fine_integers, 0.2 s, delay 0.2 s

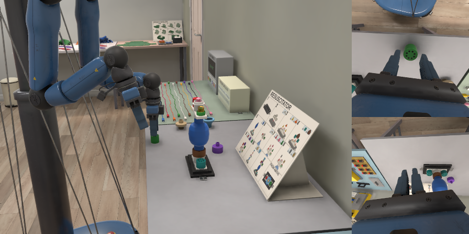R 356 -289 232, 33 -9 -94, -23 96 -17, 12. L 339 108 55, 0 0 -100, -1 100 0, 49. Base. Camera 532 -1345 623, -6 94 -33, 100 6 -3
35598,-28892,23166,-3747,27913,-1885,1217,33926,10754,5490,136,-31404,63,4887,0,0,0

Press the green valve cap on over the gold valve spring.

35584,-28887,23171,-3747,27913,-1885,1217,34008,10806,3380,116,-31406,68,4887,-3,0,-1
